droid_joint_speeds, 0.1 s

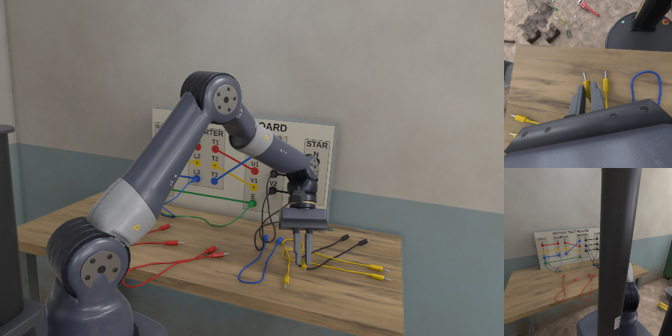R joints 30 47 70 -23 83 135, 416 -311 60, -46 -18 -87, -37 93 0, 12. Torso joints 392. Base. Camera -459 -458 503, 92 30 -25, 32 -94 5

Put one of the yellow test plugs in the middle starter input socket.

[-0.30, -0.49, 0.59, -0.15, -0.25, -0.26, 1.00, 0.000, 0.000, 0.000, 0.00]
